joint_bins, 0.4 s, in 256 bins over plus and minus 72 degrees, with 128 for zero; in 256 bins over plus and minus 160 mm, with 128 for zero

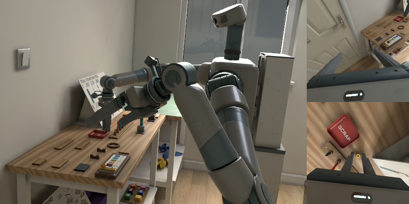R joints 83 42 -94 86 -95 81 0, 669 -290 796, 0 0 -100, 71 -71 0, 32. L joints -22 58 75 132 -83 91 -11, 391 522 1088, 76 -26 -59, -43 -89 -15, 128. Torso joints 641. Base. Camera 113 1365 1349, 18 -96 -22, -98 -19 7

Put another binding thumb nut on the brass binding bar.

128 128 128 128 128 128 129 0 128 128 128 128 128 128 128 255 128 128 128 128
